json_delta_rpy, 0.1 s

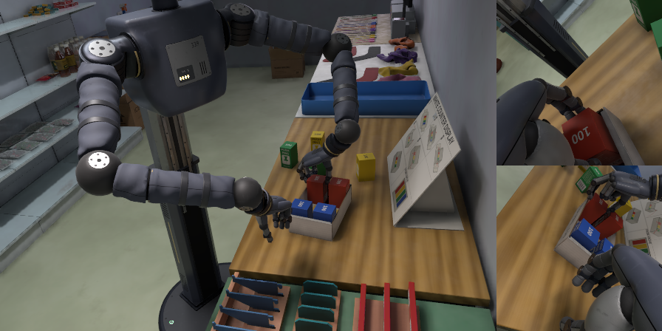R 454 -53 131, 5 7 -100, -36 93 5, 39, tips 15 19 124, 21 74 125, 4 74 125, -12 74 122, -21 38 54. L 336 259 88, -2 1 -100, 93 36 -1, 51, tips 15 -12 124, 24 -78 126, 7 -78 125, -10 -43 56, -22 -41 51. Base. Camera 1106 -624 825, -68 54 -49, 67 74 -12

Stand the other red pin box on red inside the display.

{"left": {"position": {"x": 0.0, "y": 0.0, "z": -0.4}, "grip": 0.52, "thumb": {"thumb_x": -0.5, "thumb_y": 3.6, "thumb_z": 0.0}, "index": {"index_x": 0.0, "index_y": -2.1, "index_z": 0.0}, "middle": {"middle_x": 0.0, "middle_y": -2.1, "middle_z": 0.1}}}
